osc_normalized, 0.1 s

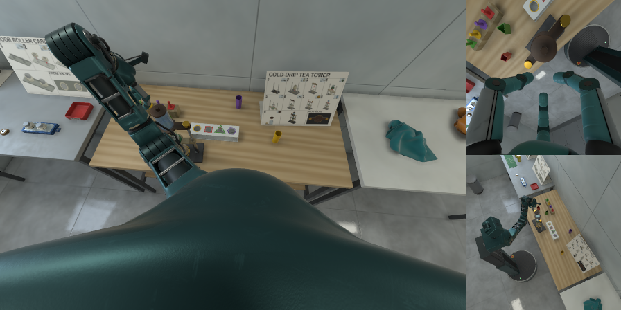R 472 341 439, 0 0 -100, -97 -26 0, 40, tips 0 -28 152, 24 14 152, -25 14 153. Base. Camera 92 3 883, 43 2 -90, 6 -100 0

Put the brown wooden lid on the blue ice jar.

[-0.097, 0.089, -0.008, -0.012, -0.006, 0.054, 0.45, 0.000, 0.000, 0.000, 0.000, 0.000, 0.000, 0.000, 0.000, 0.000, 0.000, 0.000, 0.000]
